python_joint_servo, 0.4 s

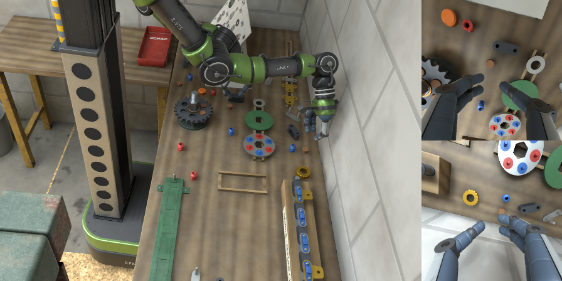R joints -18 29 62 -40 -87 -95, 642 -110 952, 0 0 -100, -40 91 0, 22, tips 0 -20 146, 12 19 147, -12 19 147. L joints -35 -18 112 -31 -69 -126, 367 86 913, 0 0 -100, 97 24 0, 26, tips 0 22 145, 12 -21 147, -12 -21 146. Torso joints 774. Base. Camera 341 -1113 1894, -2 69 -72, 99 12 8
right.servo_j([-0.319, 0.510, 1.082, -0.696, -1.522, -1.657])
right.gripper.move(0.022)
right.move_thumb(0.000, -0.020, 0.146)
right.move_index(0.012, 0.019, 0.147)
right.move_middle(-0.012, 0.019, 0.147)
left.servo_j([-0.612, -0.314, 1.962, -0.546, -1.201, -2.205])
left.gripper.move(0.026)
left.move_thumb(0.000, 0.022, 0.145)
left.move_index(0.012, -0.021, 0.147)
left.move_middle(-0.012, -0.021, 0.146)
torso.move(0.774)
base.move(0.000, 0.000, 0.000)

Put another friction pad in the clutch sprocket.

right.servo_j([-0.319, 0.508, 1.097, -0.696, -1.531, -1.664])
right.move_index(0.012, 0.018, 0.147)
left.servo_j([-0.612, -0.316, 1.976, -0.544, -1.210, -2.211])
torso.move(0.732)
